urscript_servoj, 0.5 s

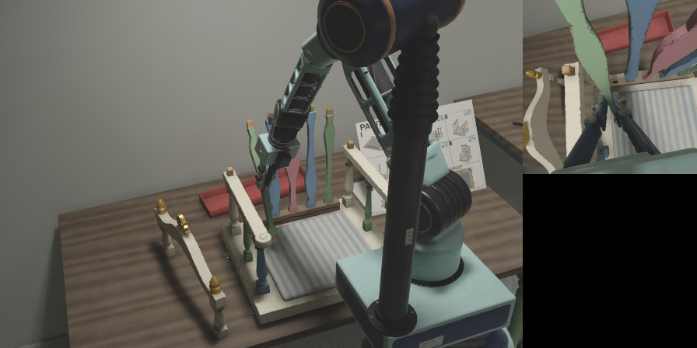R joints -22 34 -8 114 34 9 -23, 568 161 215, 39 14 -91, 15 -99 -9, 13. Torso joints 427. Base. Camera -749 570 1169, 79 -24 -56, -32 -95 -5
servoj([-0.3882, 0.5926, -0.1313, 1.9842, 0.5876, 0.1653, -0.3948])
rq_move(231)
set_torso([0.427])
set_base([0.000, 0.000, 0.0000])

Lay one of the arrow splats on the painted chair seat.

servoj([-0.4000, 0.7311, -0.2132, 1.8037, 0.5146, 0.6136, -0.2905])
rq_move(255)
